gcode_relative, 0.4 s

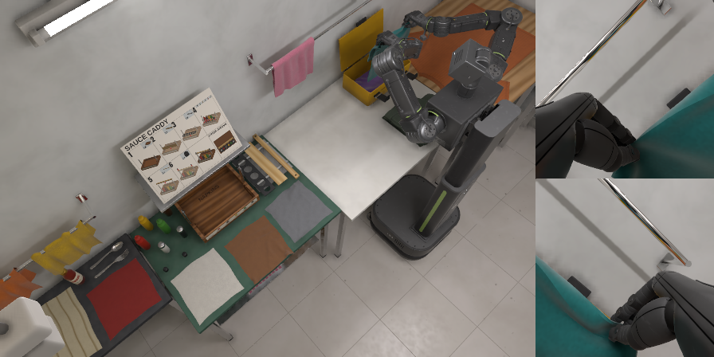R 550 -249 411, 60 0 -80, 80 0 60, 0, tips 13 30 105, 19 43 106, 3 43 106, -11 38 102, -23 40 92. L 551 -82 409, 60 0 -80, -80 1 -60, 2, tips 12 -31 105, 16 -44 106, 3 -47 106, -11 -38 102, -23 -40 92. Base. Camera -337 1182 1821, 43 -24 -87, -64 -76 -10

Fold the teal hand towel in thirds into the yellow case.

T1 G91 G1 X-0.5 Y0.1 Z0.2 A0.0 B0.0 C0.0 S0.0
T2 G91 G1 X-0.5 Y0.0 Z0.3 A0.0 B0.0 C0.0 S0.2
M100 (base) 33.6 -17.0 0.0
